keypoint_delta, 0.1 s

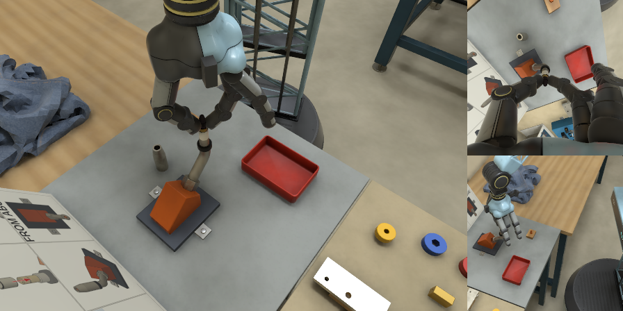R -44 377 346, 0 100 0, 94 0 34, 5, tips 0 -15 174, 30 95 177, 0 13 177, -30 97 175. Camera 564, 1 80 59, 100 -1 0

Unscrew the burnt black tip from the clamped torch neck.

R500500500504500503496500497t500499500i500500500m500500500r500501500
